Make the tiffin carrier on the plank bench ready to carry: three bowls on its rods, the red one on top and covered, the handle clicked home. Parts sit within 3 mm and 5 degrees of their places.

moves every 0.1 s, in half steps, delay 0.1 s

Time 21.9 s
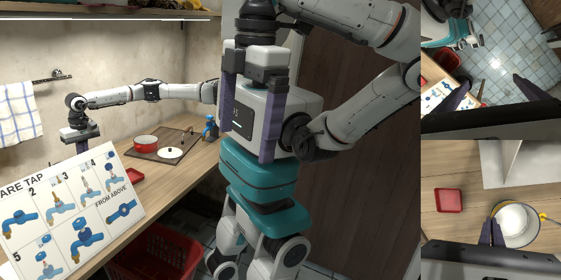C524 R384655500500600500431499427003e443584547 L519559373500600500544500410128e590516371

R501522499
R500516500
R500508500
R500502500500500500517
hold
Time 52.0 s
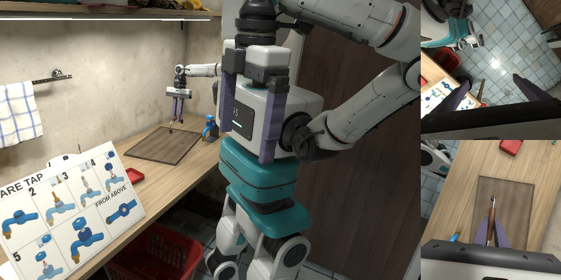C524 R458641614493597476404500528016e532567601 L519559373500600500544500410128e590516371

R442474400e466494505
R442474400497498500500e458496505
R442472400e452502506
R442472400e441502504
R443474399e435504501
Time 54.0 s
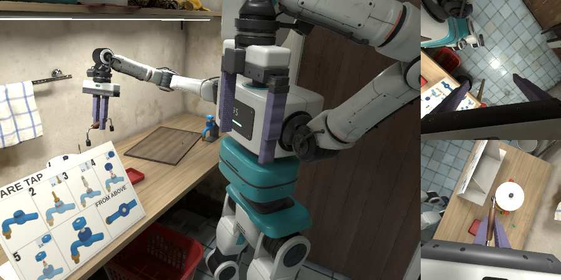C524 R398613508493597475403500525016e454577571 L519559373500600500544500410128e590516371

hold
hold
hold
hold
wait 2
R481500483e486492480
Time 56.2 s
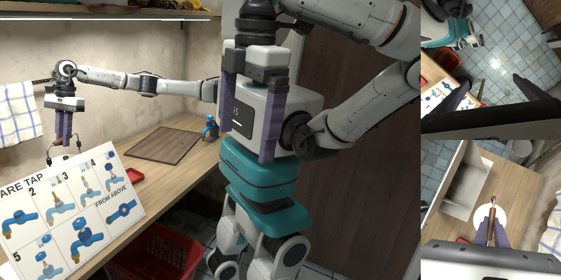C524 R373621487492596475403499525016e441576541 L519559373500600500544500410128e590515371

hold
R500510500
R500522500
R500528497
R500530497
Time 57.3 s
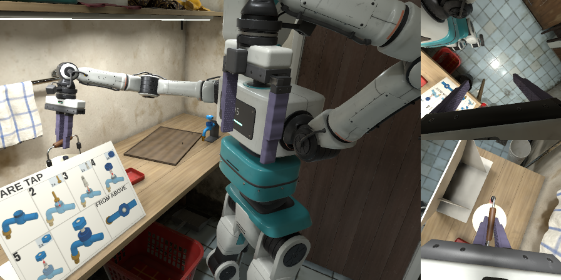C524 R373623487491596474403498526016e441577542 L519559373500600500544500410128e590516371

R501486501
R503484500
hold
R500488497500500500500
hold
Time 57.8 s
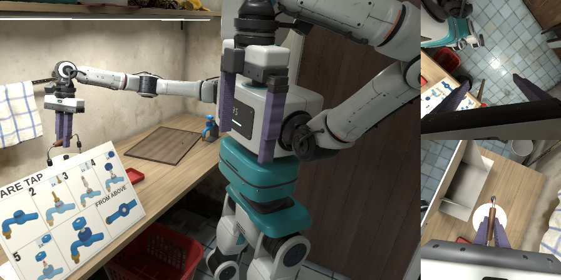C524 R374622487493597475403499525016e441576540 L518559373500600500544500410128e590515371

hold
R503492500499500501500
hold
R501494501
hold
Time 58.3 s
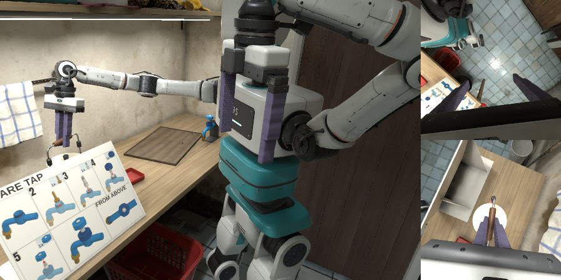C524 R373622487493597475403500525016e441576540 L518559373500600500544500410128e590515371

R500496500
R501498499
R503502500
R501504501
R501502501
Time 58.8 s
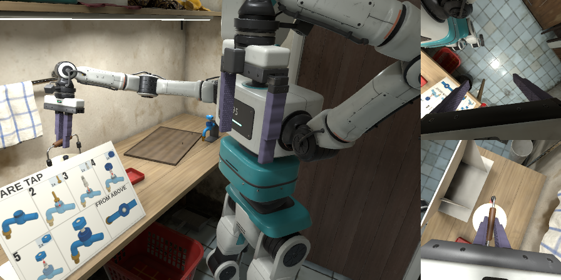C524 R373623487493597475403500525016e441577541 L518559373500600500544500410128e590515371

hold
R500502500500500500533
hold
hold
hold
hold
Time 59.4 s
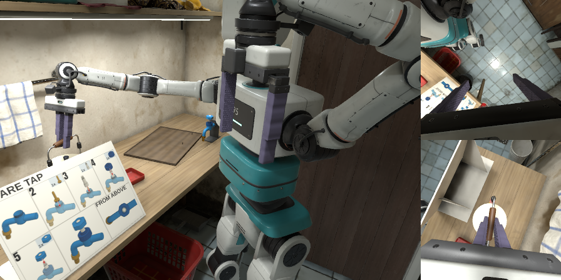C524 R373623487493596475403499525033e441577541 L519559373500600500544500410128e590515371

hold
hold
hold
hold
R502476507
R505450515
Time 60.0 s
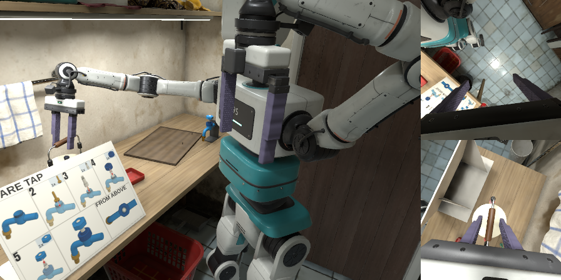C524 R374621487493597475403500525049e441576541 L519559373500600500544500410128e590515371

R511432518
R524430516
R556452507
R585480501
R596496497
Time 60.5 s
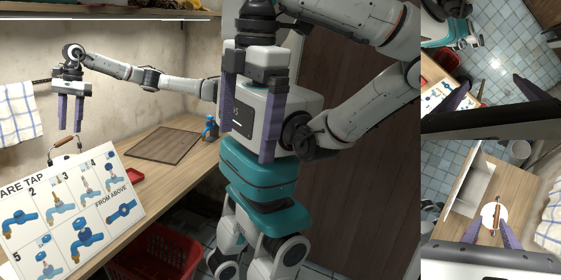C524 R385607490492596475403499525049e444573551 L519559373500600500544500410128e590515371

R590500495
R572502494
R549502496
R527502497
hold
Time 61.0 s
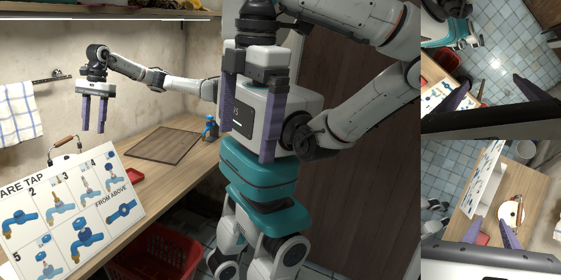C524 R402607489492596475403499526049e448575560 L519559373500600500544500410128e590515371

hold
hold
hold
hold
hold
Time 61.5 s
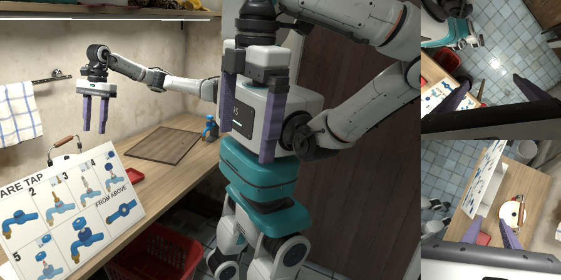C524 R402607489493596475403499525049e447575560 L519559373500600500544500410128e590515371

hold
hold
hold
hold
hold
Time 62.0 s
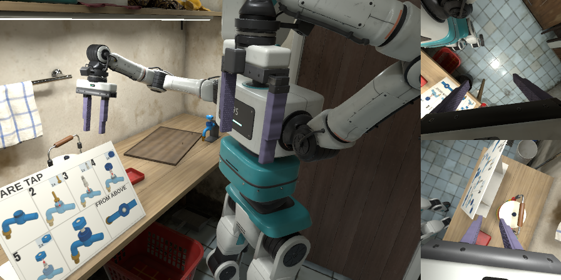C524 R402607489493596475403499525049e447575560 L519559373500600500544500410128e590515371

done
